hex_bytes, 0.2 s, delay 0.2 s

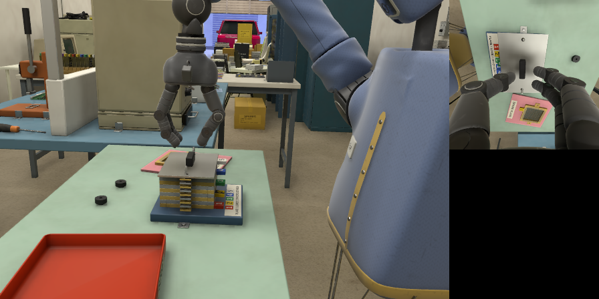R -70 220 820, -2 100 0, -100 -2 7, 33, tips 0 -29 176, 15 27 178, -15 27 178. Base. Camera 379, 1 29 96, 100 -3 0

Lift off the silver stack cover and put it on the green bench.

7FB7F287980A8157E5C83800800800800800800800800800800800800
